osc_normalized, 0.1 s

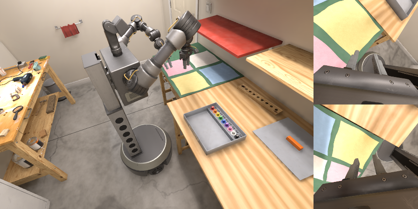R 486 -97 225, 0 0 -100, -85 -53 0, 40. L 438 102 135, 5 -62 -78, -91 -35 22, 40. Base. Camera -57 -968 860, 20 69 -70, 89 -42 -16

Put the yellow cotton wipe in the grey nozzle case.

[0.008, -0.005, -0.020, 0.000, -0.001, -0.114, 0.28, 0.019, -0.005, -0.008, 0.020, 0.043, 0.059, 0.27, 0.000, 0.000, 0.000]
